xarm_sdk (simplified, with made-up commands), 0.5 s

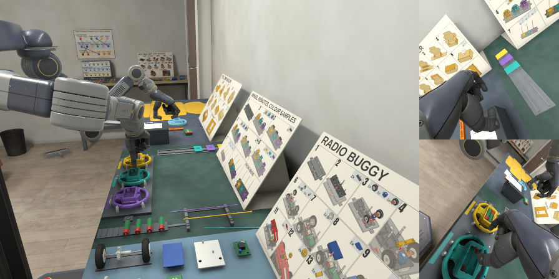R 385 39 69, 0 0 -100, 1 100 0, 36, tips 15 11 124, 15 82 126, 6 43 74, -10 40 66, -21 39 59. L 506 333 123, 0 0 -100, -100 1 0, 24, tips 16 -20 106, 16 -74 107, 6 -44 74, -10 -40 66, -22 -39 60. Base. Camera 492 -911 473, 15 93 -34, 99 -17 -2
right.set_servo_cartesian([384.8, 38.9, 69.0, 179.7, 0.2, 179.7])
right.set_gripper_position(321)
right.move_thumb(14.8, 11.3, 124.4)
right.move_index(14.8, 82.0, 125.5)
right.move_middle(6.1, 43.1, 74.1)
right.move_ring(-9.8, 39.9, 65.9)
right.move_little(-21.5, 39.1, 59.2)
left.set_servo_cartesian([506.4, 332.8, 123.1, -180.0, -0.3, -90.4])
left.set_gripper_position(210)
left.move_thumb(16.3, -19.9, 106.1)
left.move_index(16.4, -73.8, 107.5)
left.move_middle(6.4, -43.6, 74.0)
left.move_ring(-9.5, -40.4, 65.9)
left.move_little(-21.7, -38.7, 59.8)
base.move(0.0, 0.0, 0.0)

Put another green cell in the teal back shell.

right.set_servo_cartesian([381.6, -77.5, 70.6, 180.0, -0.2, 179.7])
right.move_thumb(14.9, 11.1, 124.4)
right.move_index(14.8, 81.6, 125.6)
right.move_middle(6.1, 43.1, 74.2)
right.move_ring(-9.9, 40.4, 66.0)
right.move_little(-21.1, 39.6, 58.9)
left.set_servo_cartesian([506.3, 333.0, 122.8, -180.0, -0.2, -90.4])
left.move_thumb(16.2, -19.9, 106.2)
left.move_index(16.3, -73.8, 107.4)
left.move_middle(6.4, -43.6, 74.1)
left.move_ring(-9.5, -40.5, 65.4)
left.move_little(-21.6, -38.7, 59.7)
base.move(0.1, -0.2, 0.0)
